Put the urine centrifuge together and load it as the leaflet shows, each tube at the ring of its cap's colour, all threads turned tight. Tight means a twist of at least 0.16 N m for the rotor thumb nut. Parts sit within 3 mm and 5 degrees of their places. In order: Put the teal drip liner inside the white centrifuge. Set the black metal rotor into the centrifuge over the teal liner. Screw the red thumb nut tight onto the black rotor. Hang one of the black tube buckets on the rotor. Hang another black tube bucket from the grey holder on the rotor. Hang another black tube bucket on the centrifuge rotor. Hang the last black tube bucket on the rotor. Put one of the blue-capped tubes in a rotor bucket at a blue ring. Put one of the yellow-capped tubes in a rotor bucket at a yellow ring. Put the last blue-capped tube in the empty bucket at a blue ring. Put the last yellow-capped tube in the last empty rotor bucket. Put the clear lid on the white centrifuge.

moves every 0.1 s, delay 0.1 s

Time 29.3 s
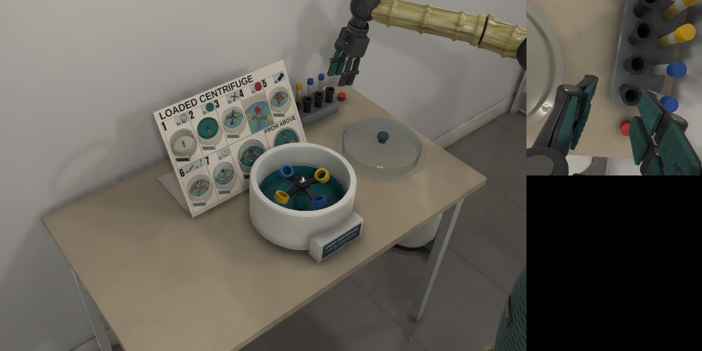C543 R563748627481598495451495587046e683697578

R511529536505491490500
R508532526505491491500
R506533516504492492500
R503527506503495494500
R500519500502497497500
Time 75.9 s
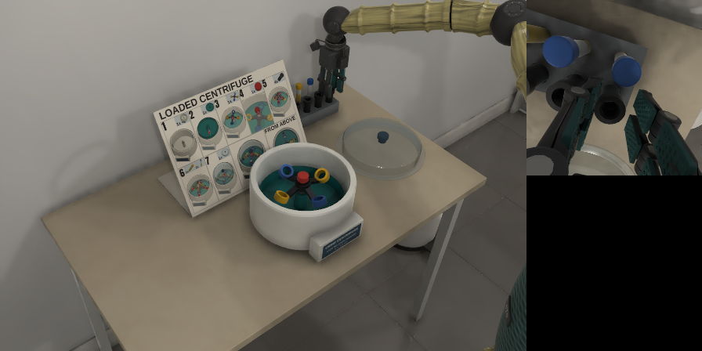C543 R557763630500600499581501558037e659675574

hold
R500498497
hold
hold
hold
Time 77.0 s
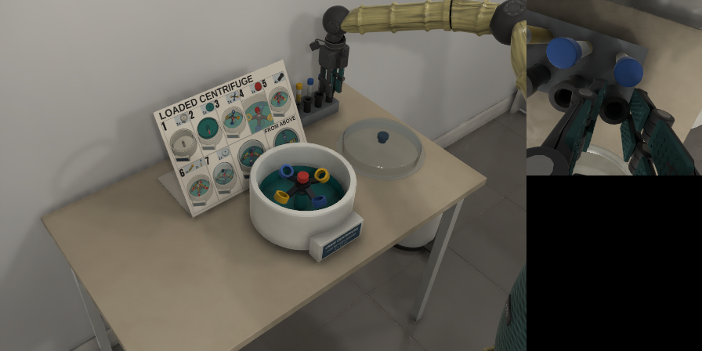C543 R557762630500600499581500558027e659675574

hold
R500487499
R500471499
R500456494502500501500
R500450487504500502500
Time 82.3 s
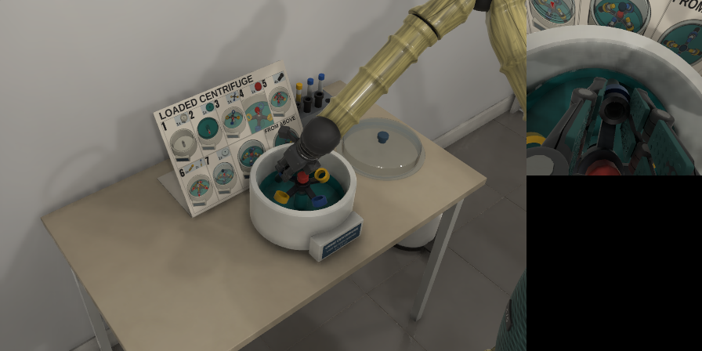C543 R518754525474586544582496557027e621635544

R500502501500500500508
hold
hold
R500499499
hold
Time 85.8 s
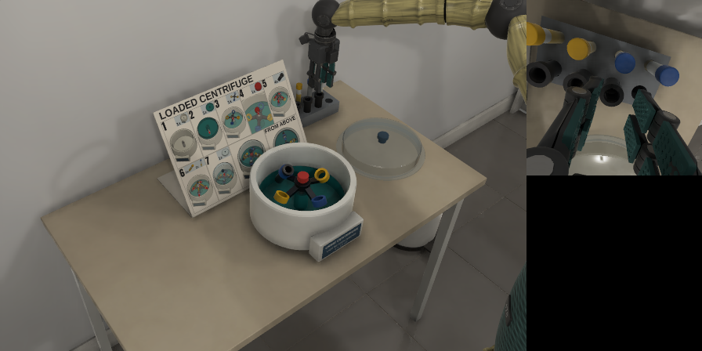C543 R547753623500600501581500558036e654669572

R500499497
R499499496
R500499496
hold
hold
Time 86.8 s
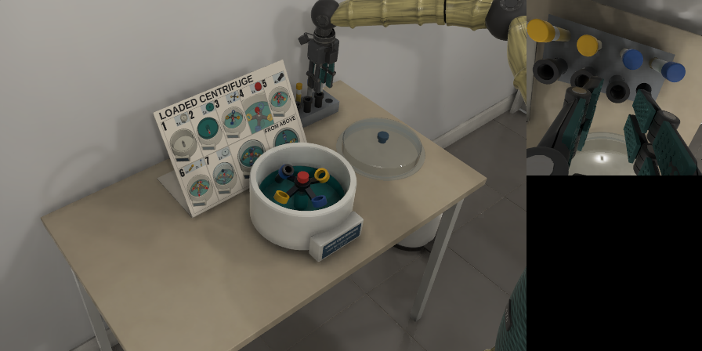C543 R546752621500600501581499558036e653670572

R497500497 B501500494
R495498495500499500500 B501500492
R493498493500499500500 B502500490
R490499491500498500500 B503500489
R487499489500498500500 B503500487
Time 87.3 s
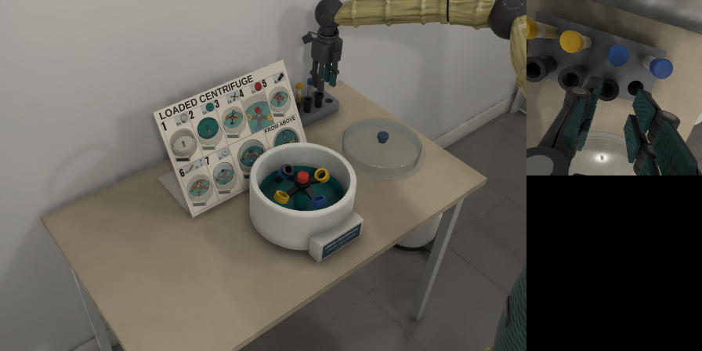C543 R550752624500600501582500557036e655669572

R485499488500498500500 B503500485
R484498487500498500500 B503500483
R481499485500497500500 B503500482
R478500484500497500500 B504500481
R476500483500497500500 B504500480
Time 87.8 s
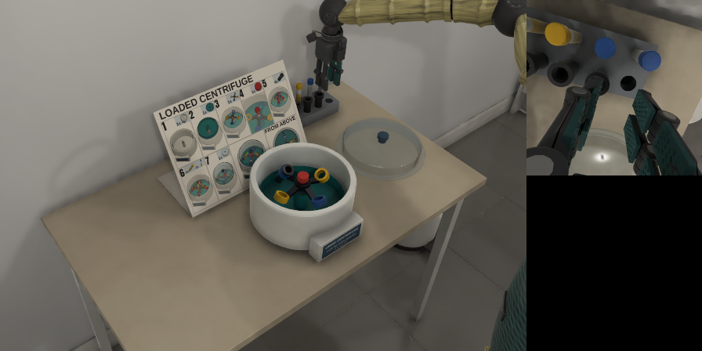C543 R553752625501600501583499556036e657667572

R475500483500496500500 B504500479
R474500483500496501500 B504500478
R472500482500496501500 B505500477
R470500480500496500500 B505500476
R468499478500495500500 B505500476
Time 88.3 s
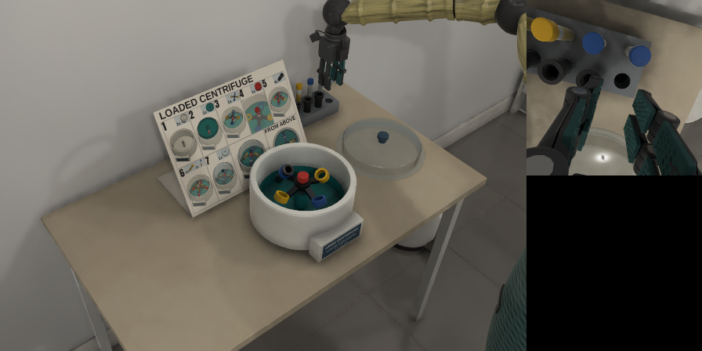C543 R555752626500600501583499555036e658665571

R468499478500495500500 B505500476
R467499478500495500500 B504500476
R466500478500495500500 B504500476
R467499478500496501500 B505500476
R466499478500496501500 B505500477
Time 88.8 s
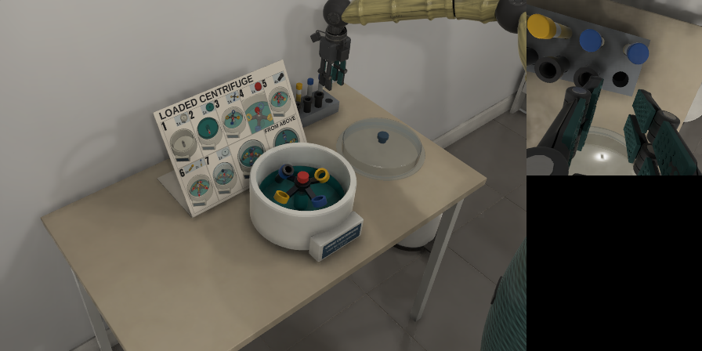C543 R556752626501600501583499555036e657664570

R467499479500495500500 B505500478
R467500479500495500500 B504500478
R468499480500496500500 B504500479
R470499481500496500500 B504500480
R470500481500496500500 B504500481
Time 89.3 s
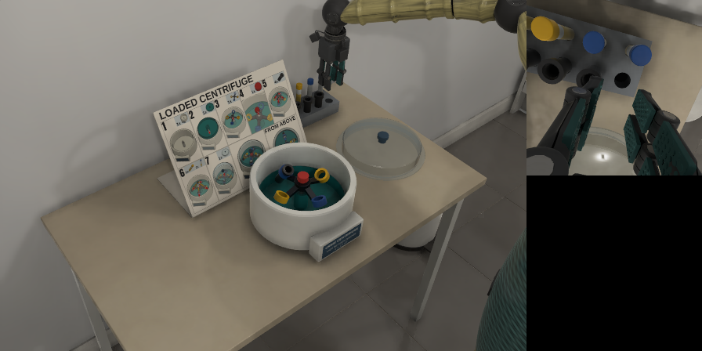C543 R555752626501600501583499555036e656663570

R472500481500496501500 B503500483
R474499483500496501500 B503500484
R475499484500496500500e479498494 B503500486
R477500486500497500500 B503500488
R478499487500497500500 B502500489
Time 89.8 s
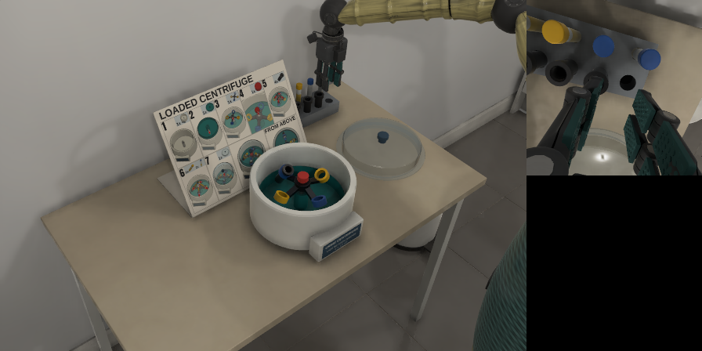C543 R553752625501600501583499556036e654663568

R482498489 B501500491
R485499490500498500500 B501500493
R487500492500498500500 B501500495
R489500494
R491500495500499500500
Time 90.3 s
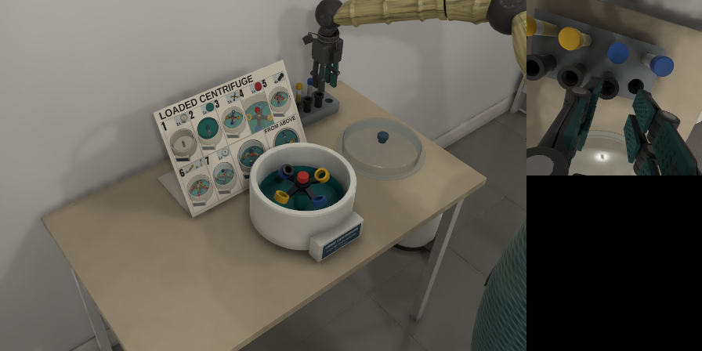C543 R550752623501600500582499557036e651663567

R493499495
R495499497
R497499498
hold
R500499499500499500500
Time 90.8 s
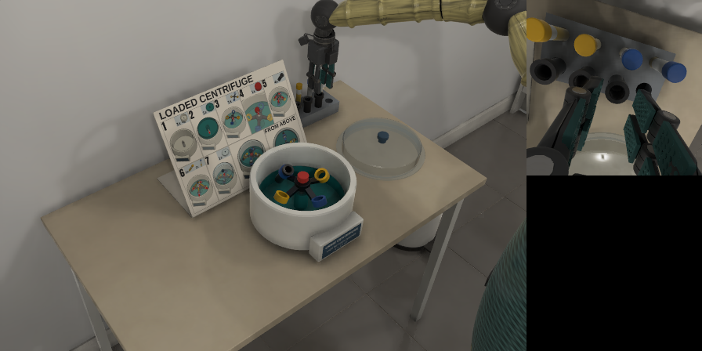C543 R547752622501600500582499558036e648663567

R500499500
hold
hold
R501510502
R502519504499500501500
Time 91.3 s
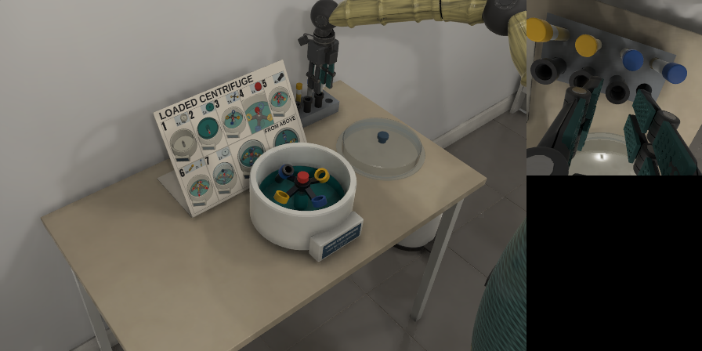C543 R547752622501600500581499559036e648663567

R501523504
R501519502
R500510499
hold
hold
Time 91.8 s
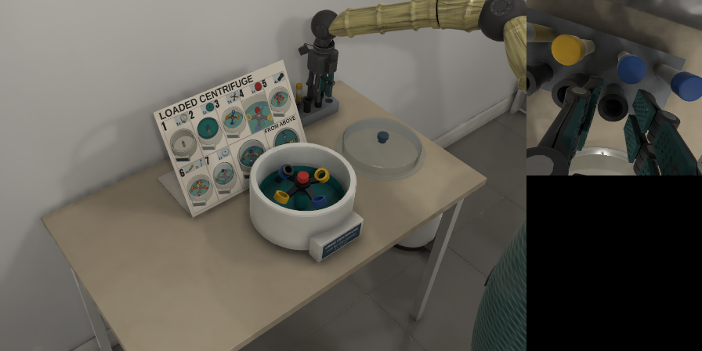C543 R547761623500600499581501559036e648668569

R500500500500500500464
hold
R500499499
hold
hold
hold
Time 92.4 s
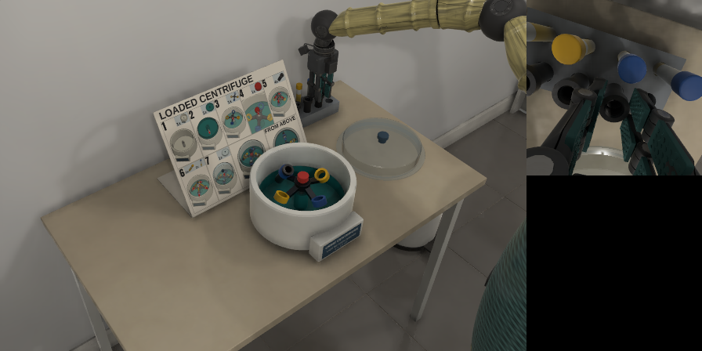C543 R547761623500600499581501559027e648668569

hold
hold
R501500501
hold
R501500501
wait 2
R501486500
R501472498
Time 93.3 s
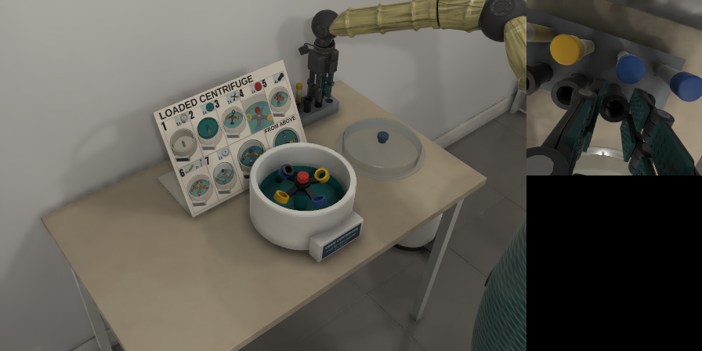C543 R548761624499600499581501559027e648669569

R503463487501495501500
R504464474501489503500
R505470461500486505500
R505478452500484506500
R505482448500483506500
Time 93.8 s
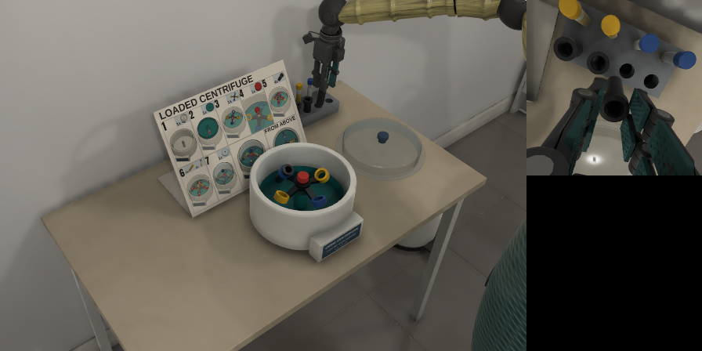C543 R549745614495600500572503569027e658658567

R505483447500483506500
R505484447500484506500
R505485446500484506500
R504484446500483506500
R501484446500482506500
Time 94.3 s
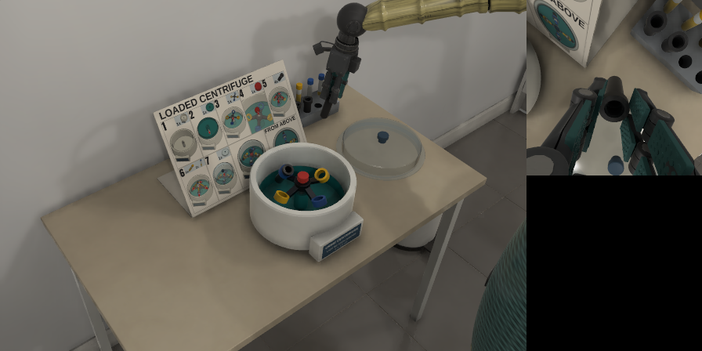C543 R552737585484599499547508588027e675651566

R499483446500482507500
R497483447500482507500
R494482448500482506500
R491481449500482506500
R487481450500482506500
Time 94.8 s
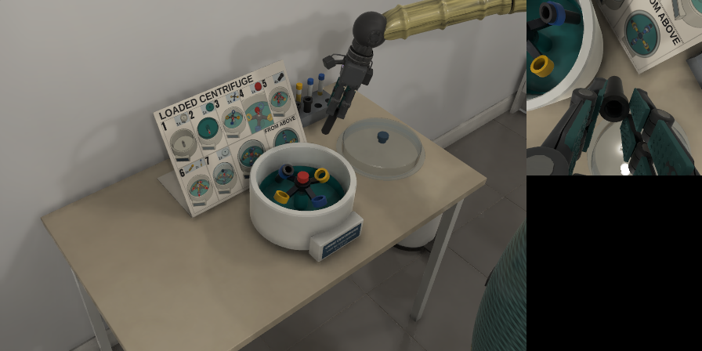C543 R551727557473596494515510598027e684649564

R484480451500482507500
R480483454500482507500
R478488457500482507500e482499499
R476496461500482507500e479502500
R476505465500482507500
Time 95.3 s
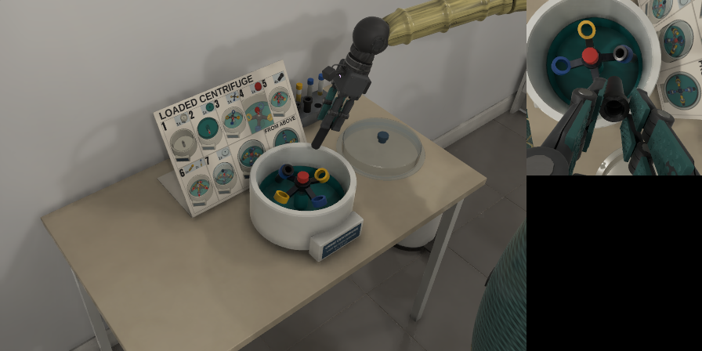C543 R542718532465593486480508598027e678647563

R477516470500483507500
R477524474500483507500
R478530480500484506500
R481531485500486506500
R485526489500489505500
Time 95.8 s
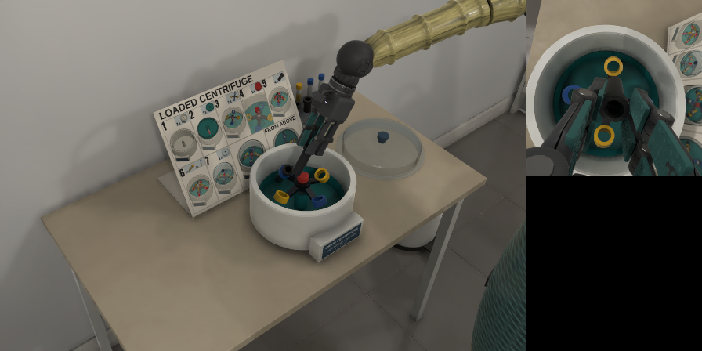C543 R530727517461589475450502587027e665654566

R490519493500493503500
R495510497
R498503499500499501500
hold
hold
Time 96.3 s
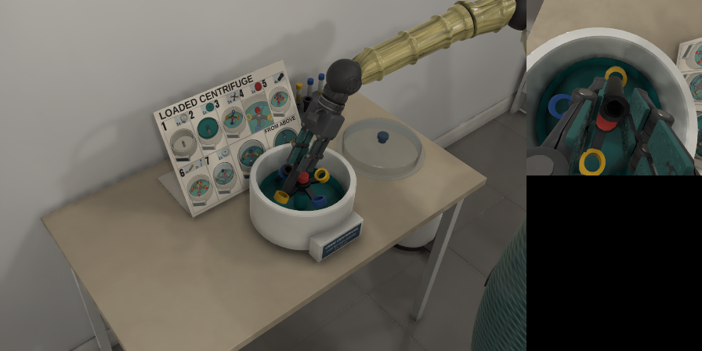C543 R525736514460587471440499580027e659661568

R496503497500500499500
R492506494500500498500
R491510493
R493513494
R492518493
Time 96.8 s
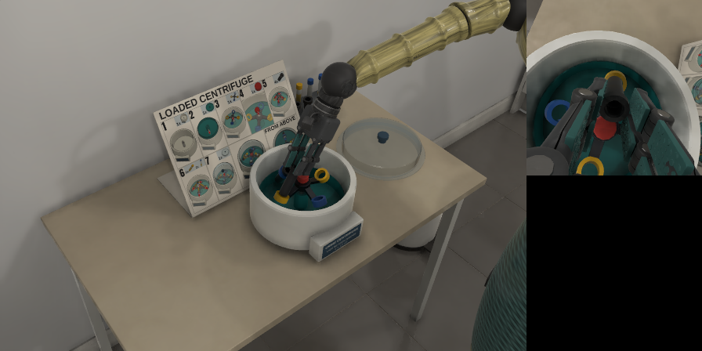C543 R523738512461587471440500580027e655661567

R490523491
R489524491
R490522492
R492517493
R495512494
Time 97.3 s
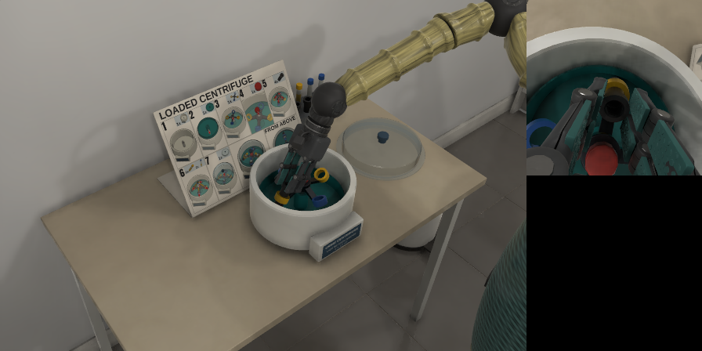C543 R518750508461587471440500580027e646664567

R498506496
hold
R500500500
hold
hold
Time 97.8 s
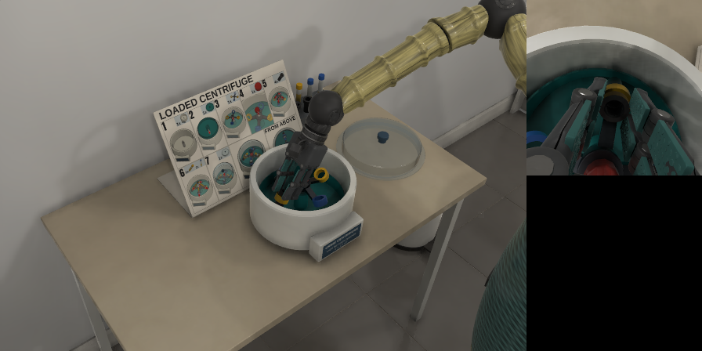C543 R516753506461587471440500580027e644665566

hold
R500500499500500500510
R500500499500500500508
hold
hold
hold
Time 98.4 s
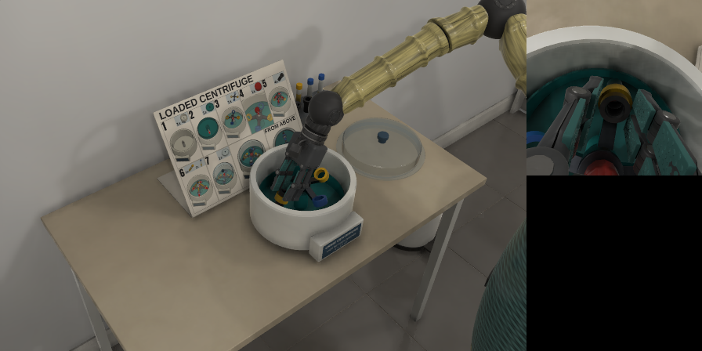C543 R516753506461587471440500580035e644665566

hold
R504488503500502499500
R508475508500505498500
R512467513500510497500
R514467518500515495500e520471492
R516473525499517493500e521473492
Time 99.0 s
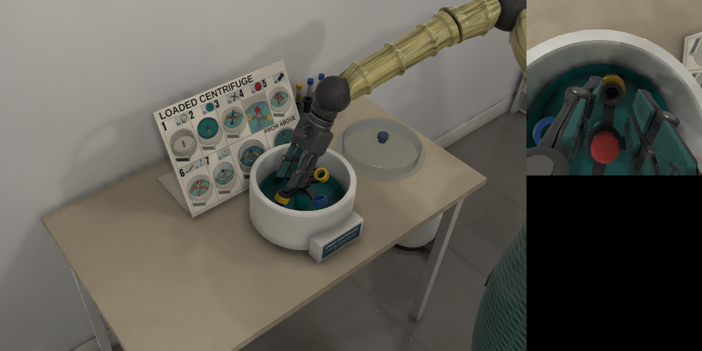C543 R520743511461589475449502586035e649660565

R518481530499517493500
R519491537499518493500
R520497542499518493500
R520502545500518493500
R519505548500518493500
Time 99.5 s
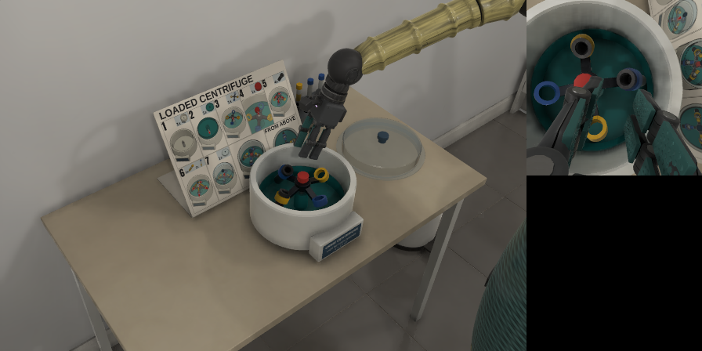C543 R531736530466593485481509598035e661650563

R516507550500518493500
R513508551500518493500
R510507552500518493500
R507506552500518493500
R504506553500518493500
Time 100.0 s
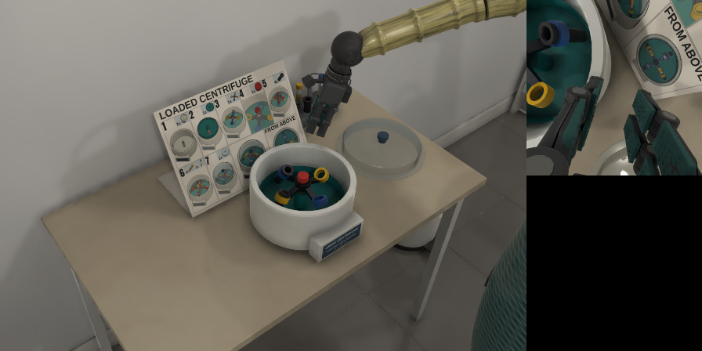C543 R539739557474596493516511598035e668650564

R501506553500518493500
R499506554500518493500
R498506554500517493500
R497506553500517494500
R497508553500518494500
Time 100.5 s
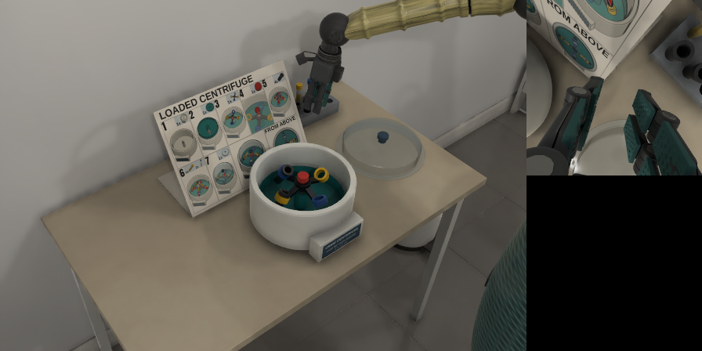C543 R540742586485599498548509587035e662652564

R497509551500518493500
R496511548500518493500
R496513542501517494500
R497516535501515495500
R497516522500511496500
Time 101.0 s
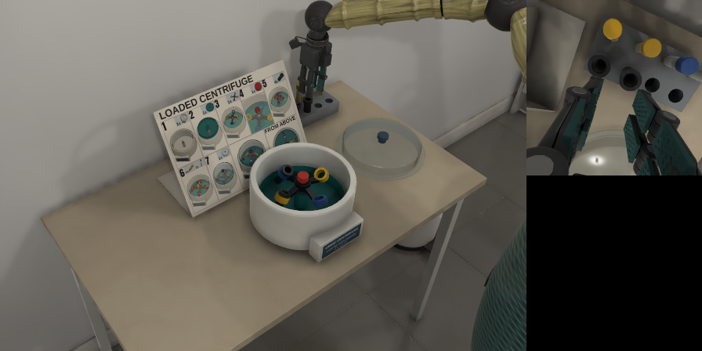C543 R539748612497600499575503566036e648659565

R498514512501508497500e483507498
R499508504501504498500
hold
hold
hold
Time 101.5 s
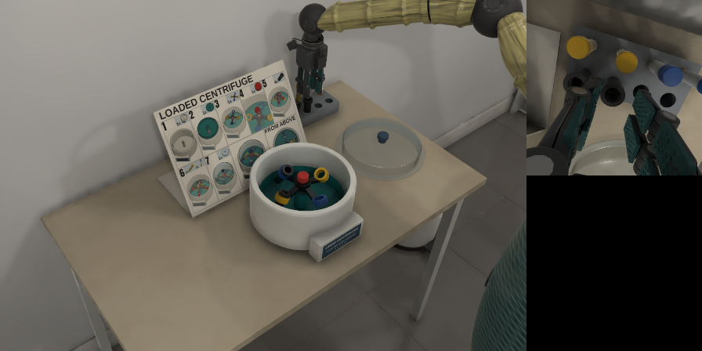C543 R538753617500600499581500558036e640663564

R499509499
R499517499
R500520499
R500516500
R500509499
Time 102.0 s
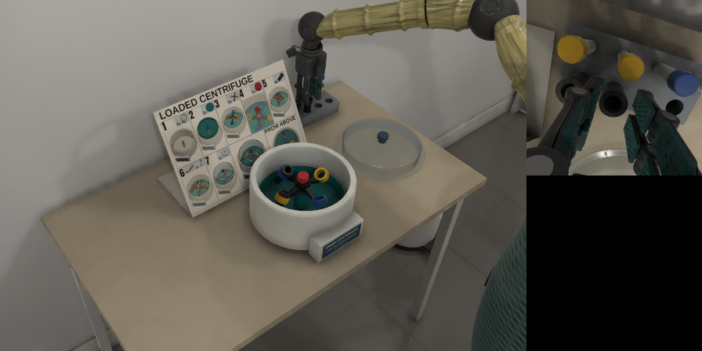C543 R538760617501600499581500559035e640666565

hold
hold
R500499500500500500465
R500499500
hold
hold
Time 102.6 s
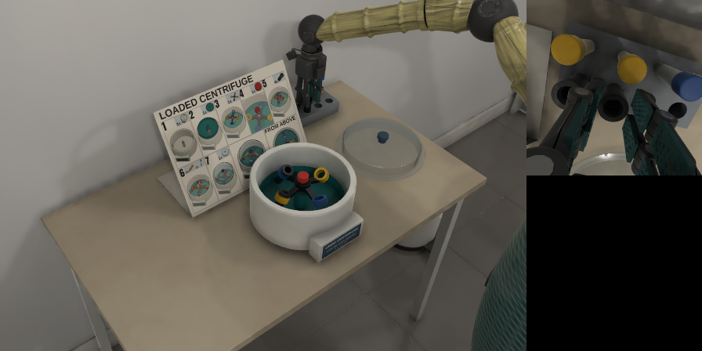C543 R538761617501600499581500559028e639667565

hold
hold
R500486499
R500472499
R499458497499500499500
R499452492497500498500
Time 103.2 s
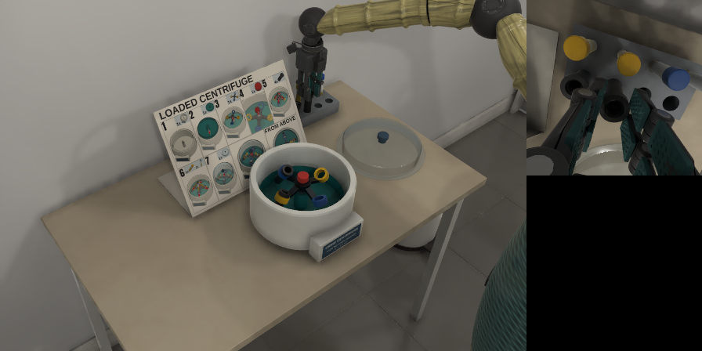C543 R538754617501600499581500559027e640664565

R499454480495500496500
R500461468495500495500
R500470458495500495500e501478489
R501478452494500496500e503479490
R502485449494500496500
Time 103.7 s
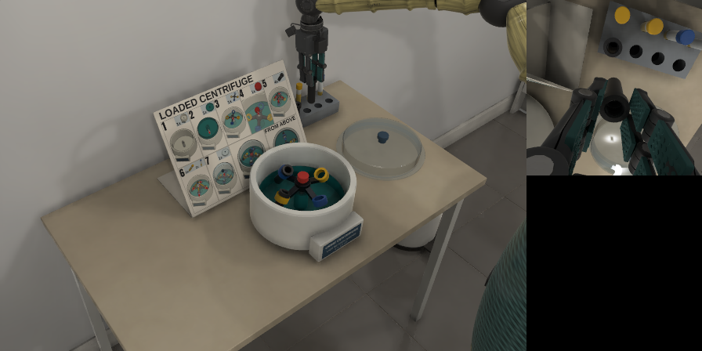C543 R538733601507599491581499559027e641654560

R503489448494499496500
R502492447494499496500
R501493446495500496500
R499493446495500496500
R498493446495500496500
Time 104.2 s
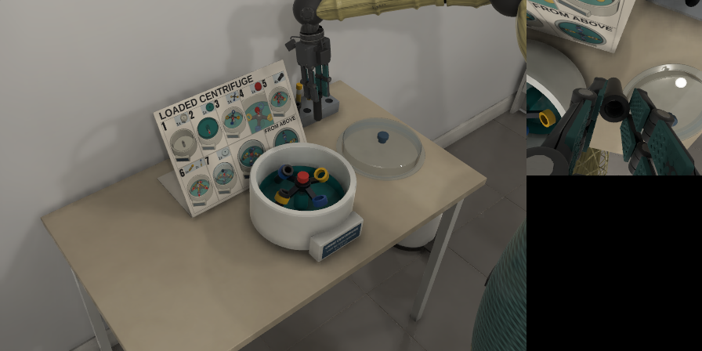C543 R539727573514597482580499559027e644645555

R495493447495500496500
R493492447494500496500
R489492448494500496500
R486492448495500496500
R483493449495500496500
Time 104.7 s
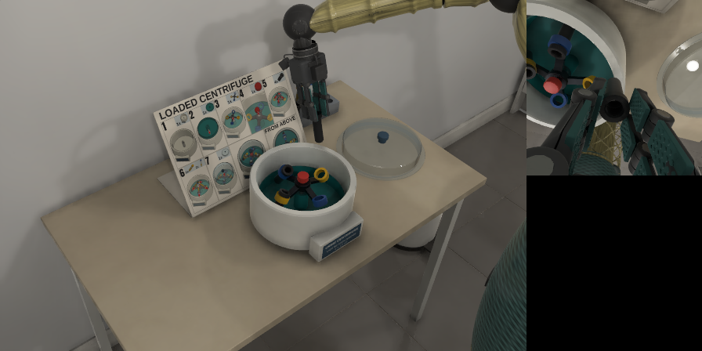C543 R534723545520594474580499560027e639640550

R482496450495500496500e476504491
R485505451494500496500e477514499
R489515453494500496500e480524507
R497525462494500496500e486529513
R503530471495500496500e490525511
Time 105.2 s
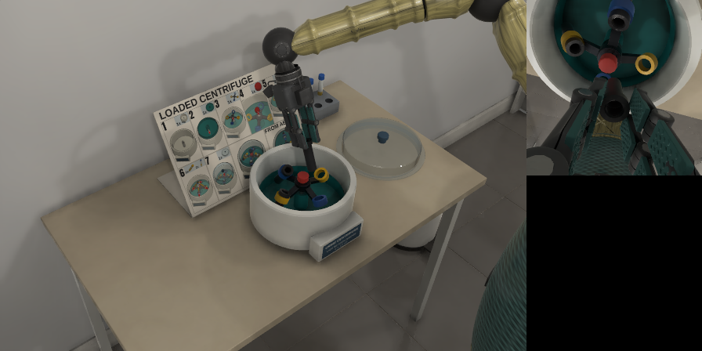C543 R527725519528590466580498560027e627644547

R505527482496500498500e494517507
R505519489497500499500
R503509495
R501503499
R500500500
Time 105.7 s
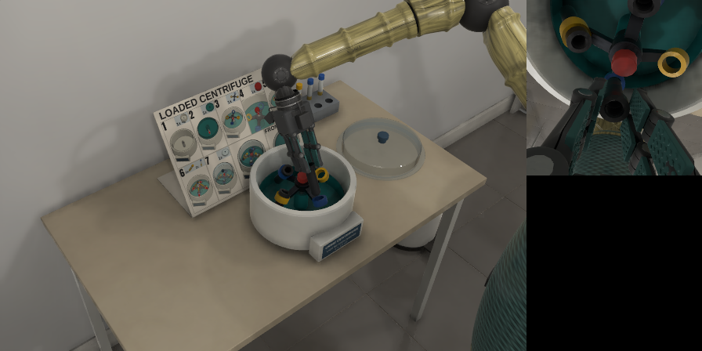C543 R529735512531587461580499560027e624652551

hold
R500500499
R502504498499499499500
R505509496499499498500
R506512494499500498500
R505513493
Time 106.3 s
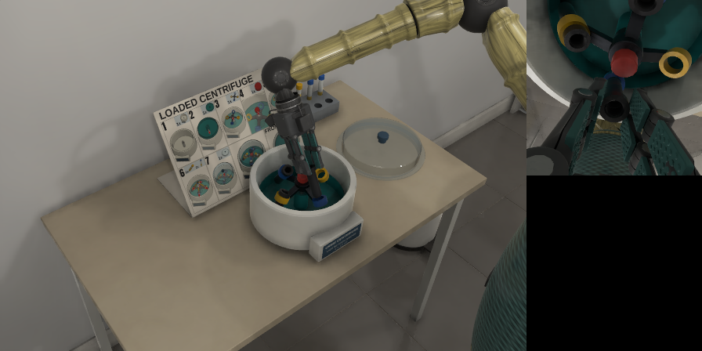C543 R529737512532586460579499561027e624653551

R506518491
R508523490
R509523490
R508520491
R505516492
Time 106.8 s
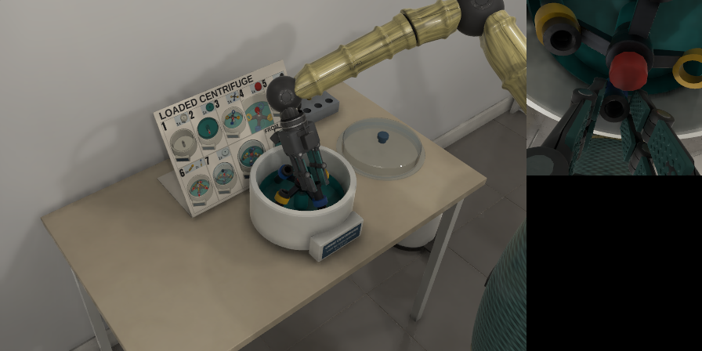C543 R533748507533585460579498561027e623656553

R503511493
R501506496
hold
hold
hold
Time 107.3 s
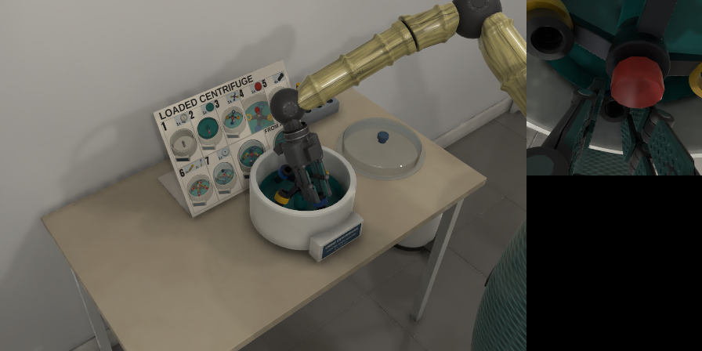C543 R535753504533585460579498561027e623658553

R500500499500500500510
R500500499500500500508
hold
hold
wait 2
R497487504501500501500
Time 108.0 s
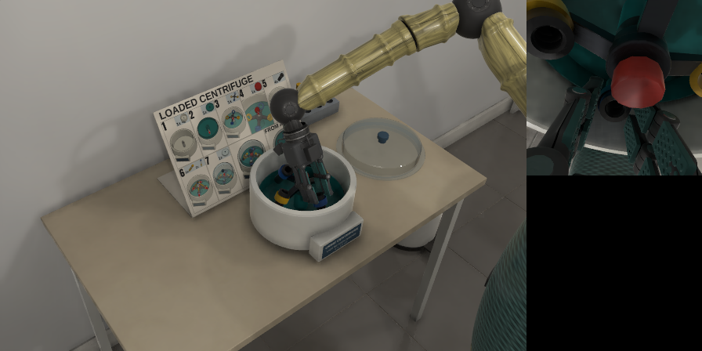C543 R535753504533585460579498561036e623658553

R494473509
R493461515503500502500
R495456520504500503500
R500458528505500504500
R505465537506500505500
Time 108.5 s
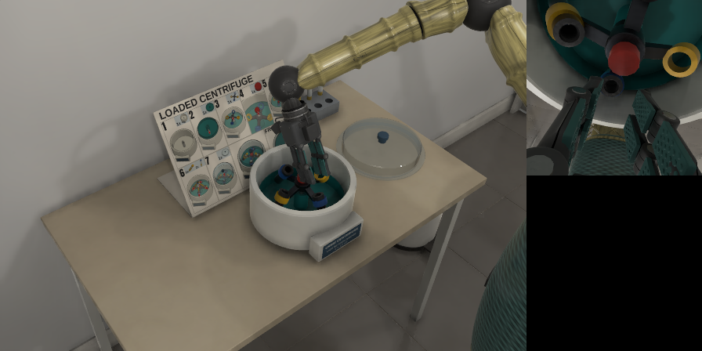C543 R532738510530588463580498561036e627650552

R510477544506500504500
R513489549505500503500
R514498551504501503500
R513502552504500504500
R511504553505500504500
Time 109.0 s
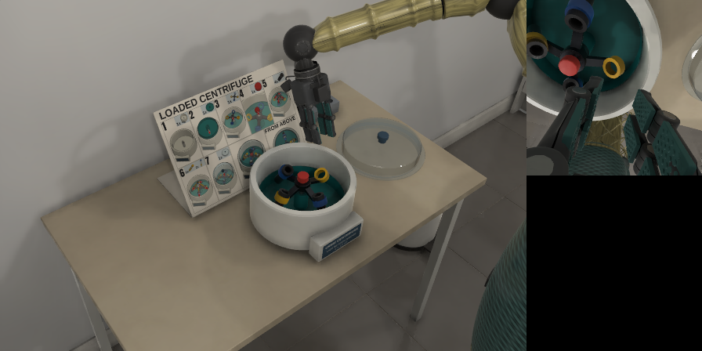C543 R538728534523593471580499560036e641646555

R507503553505500503500
R503503553505500503500
R501504553505500503500
R499504553505500503500
R496503553505500503500
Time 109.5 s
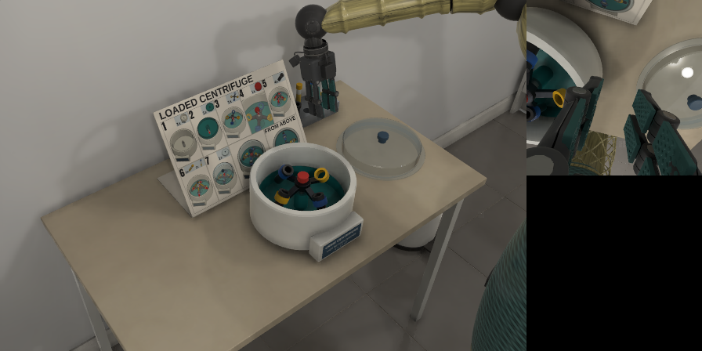C543 R542729563516596479580500560036e649650560

R494503553506500504500
R493504553506500504500
R492507553506500504500
R489512551506500504500
R485519546506500504500
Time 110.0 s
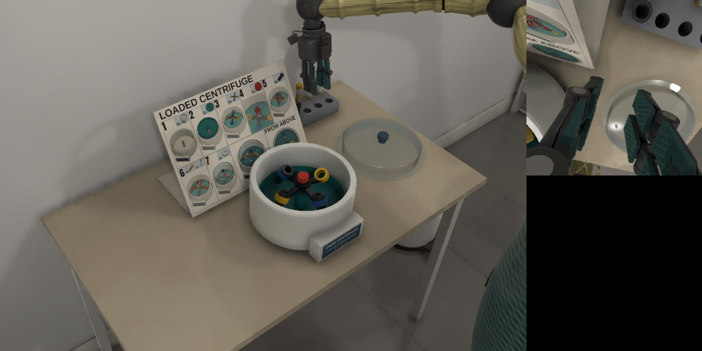C543 R540732593510599487581499559036e646656563

R482527539507500505500
R480534525507500505500
R480536512506500505500
R484530501505500504500
R489521496
